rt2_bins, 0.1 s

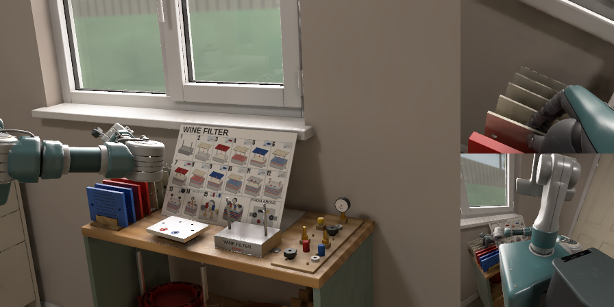R 557 195 116, 2 32 -95, 93 34 13, 0, tips 15 39 125, 24 53 126, 6 54 125, -9 40 59, -21 40 53. Base. Camera -225 -1524 701, 54 80 -27, 82 -57 -7

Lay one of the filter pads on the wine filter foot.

0 128 129 134 128 128 128 255 128 128 128 128 128 128 128 128 128 128 128 128 128 128 128 128 128 128
